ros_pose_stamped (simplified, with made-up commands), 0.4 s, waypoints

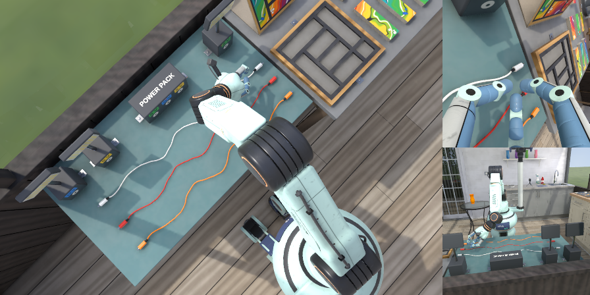R 518 -213 905, 13 -74 -67, -76 -50 41, 13, tips 0 -14 146, 12 7 146, -13 7 147. Base. Camera 292 104 1914, 10 -10 -99, -69 -73 0
pose: {position: {x: 0.5180, y: -0.2129, z: 0.9051}, orientation: {x: 0.838, y: -0.362, z: 0.223, w: 0.343}}
gripper: {position: 0.0128}
thumb: {thumb_x: 0.0000, thumb_y: -0.0142, thumb_z: 0.1462}
index: {index_x: 0.0123, index_y: 0.0072, index_z: 0.1465}
middle: {middle_x: -0.0128, middle_y: 0.0071, middle_z: 0.1470}
base: {forward: 0.0000, left: 0.0000, turn_left: 0.000}

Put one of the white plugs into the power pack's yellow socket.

pose: {position: {x: 0.5305, y: -0.2591, z: 0.8565}, orientation: {x: 0.754, y: -0.452, z: 0.232, w: 0.416}}
gripper: {position: 0.0129}
thumb: {thumb_x: 0.0000, thumb_y: -0.0143, thumb_z: 0.1462}
index: {index_x: 0.0123, index_y: 0.0077, index_z: 0.1467}
middle: {middle_x: -0.0122, middle_y: 0.0076, middle_z: 0.1467}
base: {forward: 0.0001, left: -0.0001, turn_left: 0.000}
